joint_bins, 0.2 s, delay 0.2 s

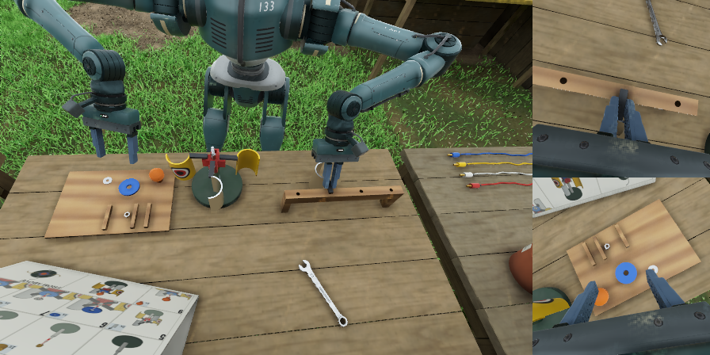R joints 117 60 -123 122 -110 65 72, 477 -264 933, 47 -4 -88, -9 -100 -1, 74. L joints 101 68 -110 125 -119 71 74, 460 291 903, 47 9 -88, 18 -98 -1, 11. Torso joints 343. Base. Camera 833 96 1462, -55 3 -84, -9 99 10

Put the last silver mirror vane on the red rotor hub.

127 128 128 128 127 127 129 171 134 122 134 136 137 139 137 0 130 128 128 128
